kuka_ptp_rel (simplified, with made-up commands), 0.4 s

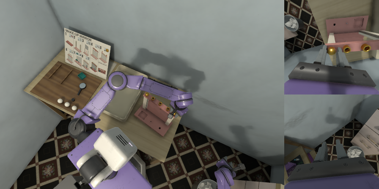R joints 83 89 81 114 -121 -51 -110, 553 -440 925, 70 -12 -71, -17 -98 -1, 30. L joints 115 9 71 78 87 99 -156, 514 -19 1038, 0 0 -100, 14 99 0, 33. Torso joints 751. Base. Camera 116 -76 1935, 34 28 -89, 70 -71 4

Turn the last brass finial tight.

L: PTP_REL {A1 -0.48, A2 0.06, A3 0.60, A4 -0.28, A5 -0.80, A6 0.67, A7 47.82}
